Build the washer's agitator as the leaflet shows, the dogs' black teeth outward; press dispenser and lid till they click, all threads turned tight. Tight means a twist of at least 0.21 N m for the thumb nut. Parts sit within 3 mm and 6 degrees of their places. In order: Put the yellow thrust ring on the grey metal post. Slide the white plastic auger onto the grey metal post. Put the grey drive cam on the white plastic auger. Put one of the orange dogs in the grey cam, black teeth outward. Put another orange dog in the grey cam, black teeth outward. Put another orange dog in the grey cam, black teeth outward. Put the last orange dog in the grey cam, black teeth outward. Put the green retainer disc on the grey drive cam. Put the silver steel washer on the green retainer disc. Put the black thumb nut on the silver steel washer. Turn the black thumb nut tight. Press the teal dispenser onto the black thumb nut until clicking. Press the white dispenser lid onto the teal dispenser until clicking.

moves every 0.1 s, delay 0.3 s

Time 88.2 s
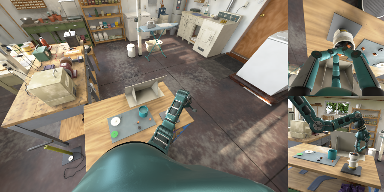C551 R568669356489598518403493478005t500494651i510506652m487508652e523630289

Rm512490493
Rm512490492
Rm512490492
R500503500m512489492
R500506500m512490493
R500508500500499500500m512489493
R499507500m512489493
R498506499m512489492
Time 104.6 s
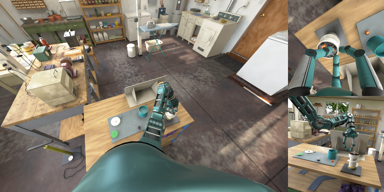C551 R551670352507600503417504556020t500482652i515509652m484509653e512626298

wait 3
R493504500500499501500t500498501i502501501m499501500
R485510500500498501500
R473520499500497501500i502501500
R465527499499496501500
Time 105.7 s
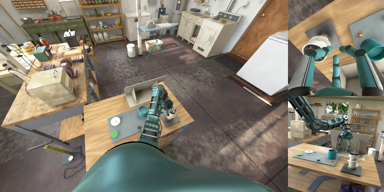C551 R539677352505600503415503552023t500480653i517510652m483510653e508629296

R464529500499496502500
R471523499499497502500
R479516499499498501500
R486511500
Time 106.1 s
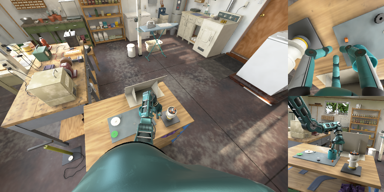C551 R521692352502600501411501546023t500480653i517510652m483510653e500632294

R492506501
hold
hold
hold
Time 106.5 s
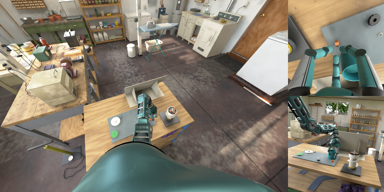C551 R513698352501600500410501544023t500480653i517510652m483510653e496632294

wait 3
R500507499500502500500
R501514499500505500500
R501519499
R500517500
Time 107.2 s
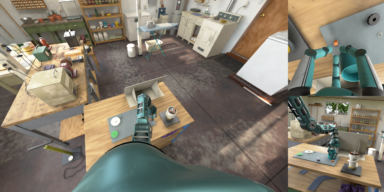C551 R513698352500600500410500544023t500480653i517510652m483510653e496632294

R499512500
R500505501
R500502500
hold
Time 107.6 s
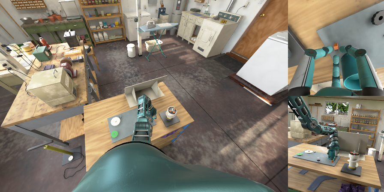C551 R513705352500600500412500548023t500480653i517510652m483510653e496631296

hold
hold
Rt500506500i496498501m505497500
Ri496498501
Rt500506500i496497500m505497500
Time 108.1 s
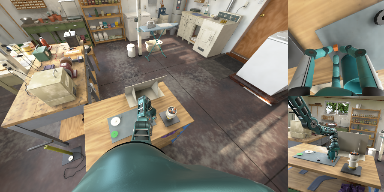C551 R513706352500600500412500548023t500480653i517510652m483510653e496630297

Rt500506499i494497499m505497499
Rt500501499i498499499m505497499
Rm505497500
Rm504498500
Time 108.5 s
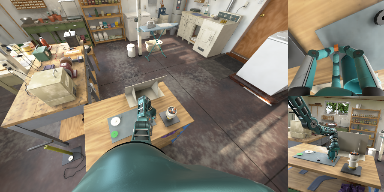C551 R513706352500600500412500548014t500486653i514508653m488507653e496630297

Rm504498500
Rt500504499i495497498m503498498
Rt500507497i491495495m506496495
Rt500509496i487492493m510494493
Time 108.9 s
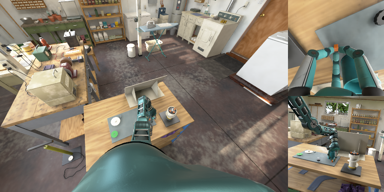C551 R513706352500600500412500548010t500485653i514508653m492504653e496630297

hold
Rm508495495
hold
hold
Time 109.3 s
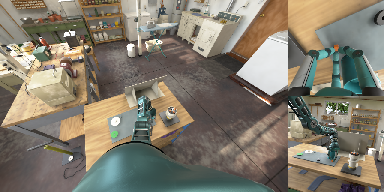C551 R513706352500600500412500548007t500487652i513507652m494503651e496630297

R500490500
R502479501
R510466505501497500500
R520457509501494499500
R532453511502492497500
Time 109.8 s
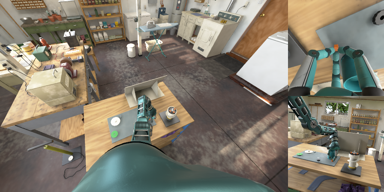C551 R513704352500600500412500548006t500487652i513507652m494503651e496630296

R541453511502491496500
R548456510501490494500
R551460511500489492500
R550469511499490491500
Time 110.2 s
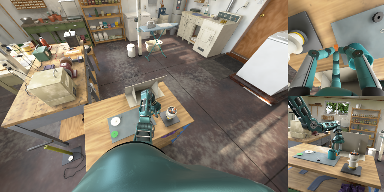C551 R522687355503600503408501540006t500487652i513507652m494503651e498631295

R546478511499491490500
R538487510498492491500i489492494
R530493510499493493500i489492494
R520498508499496495500i489492494
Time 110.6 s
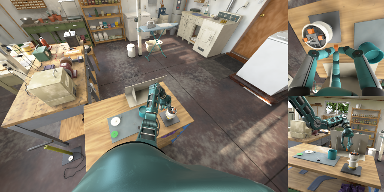C551 R543672360512599503404511526006t500487652i513507652m494503651e505628298

R512500505500498497500i489492493
R505500502i489492493
R501500501500499499500i489492494
Ri489492494
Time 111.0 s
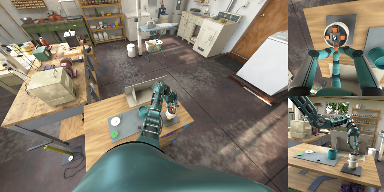C551 R554669363521598502404520518006t500487652i513507652m494503651e509625301

R499500500i489492494
Ri489491494
Ri489491494m508496496
Ri489491494
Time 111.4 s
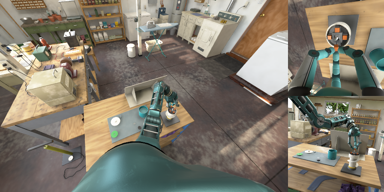C551 R555669363522598502404521517006t500487652i513507652m494503651e509624302

Ri489491493
Rt501508496i489491493m508496495
Ri489491493m508496495
Ri489491493m508496495
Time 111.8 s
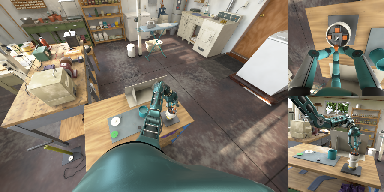C551 R555669363522598503404521517006t500487652i513507653m494503652e509624301

R500503500500499501500t501508496i490491493m507496495
R500506499499498502500t501508496i490491494
R501507499t501508496i490491494
R501507499t501508496i490491494m507496496
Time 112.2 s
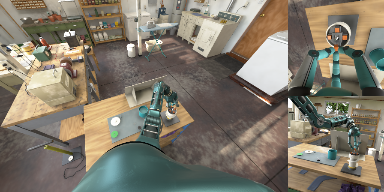C551 R555669363522598503404521517006t500487652i513507652m494503652e509624301

R501506499t501508496i489491493
R500505498t501508496i489491493
R500504498t501508496i490491493
R500504499t501508496i490491493
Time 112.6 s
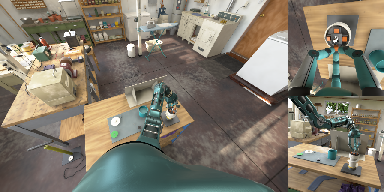C551 R555672363520598502403520515006t500487652i513507652m494503651e510625301

R500503499t501508496i490491494m507497496
R499501499t501508496i490491494
R498500499t501508496i490491494
Rt501508496i489491493m507497496
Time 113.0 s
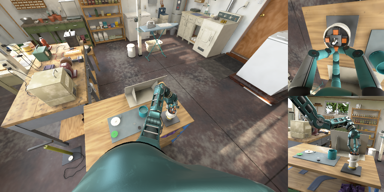C551 R556674363520598502403519515006t500487652i513507652m494504651e510625300

R500501500499500503500t501508496i489491493m507497496
R501502501498500506500t501508496i489490493m507497496
R503502502496500508500t501508496i489490493m507497496
R503503502496500510500t501508496i489490493m507497496
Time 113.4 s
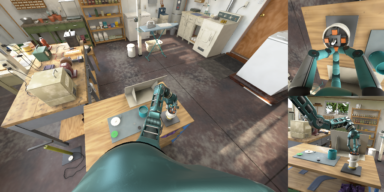C551 R555674362520598502403519515006t500487652i513507652m494504651e510626300

R503502502496500510500t501508496i489491494
R503502502496500509500t501508496i490491494m507497497
R502501502497500506500t501508496i489491494m507497497
Rt501508496i489490493m507497496
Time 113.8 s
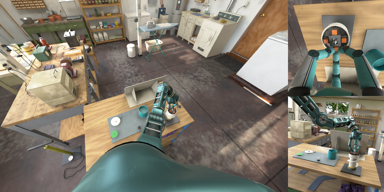C551 R556675363508600497401508515006t500487652i513507652m494504651e513621303

Rt501508496i489490493m507497496
Rt501508496i489490493m507497496
Rt501508496i489490493m506497496
Rt501508496i489490493m506497496
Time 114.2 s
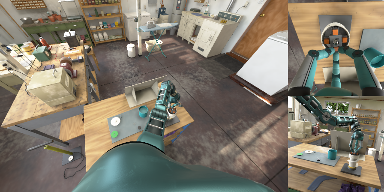C551 R556676363501600494401501514006t500487652i513507652m494503652e517616307

Rt501506497i492493495m505498497
Rt500502499i497497498m502499499
Rt500499500i501500500m499500500
Rt500499500i501501500
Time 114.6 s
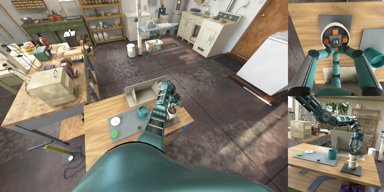C551 R556676363501600494401502514006t500487652i513507652m494504651e517616307

Rt500498500i501501500m498501500
Rt500498500i502501500m498501500
Rt500496499i503502499m497502500
Rt500497500i502501500m497502500
Rt500499500i501500500m494504501
